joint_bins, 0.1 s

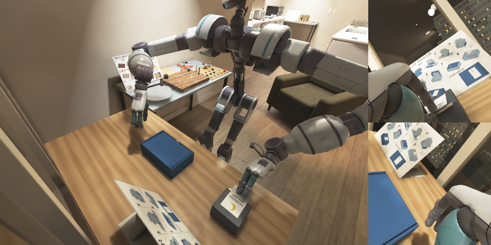R joints 82 56 -70 121 53 -63 35, 651 -140 173, 0 -1 -100, 86 51 -1, 40, tips 21 28 153, 30 88 155, 6 88 154. L joints 74 88 -102 125 -50 -52 128, 562 434 89, 64 2 -77, -77 -2 -64, 2, tips 22 -47 152, 30 -69 154, 5 -70 154. Torso joints 486. Base. Camera 1031 522 751, -57 -54 -62, -70 71 4

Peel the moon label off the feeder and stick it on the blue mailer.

128 128 128 128 128 128 128 86 128 128 128 128 128 128 128 128 128 128 128 128 128 128 128 128 0 128 128 128 128 129 128 128 128 128 128 128 128 128
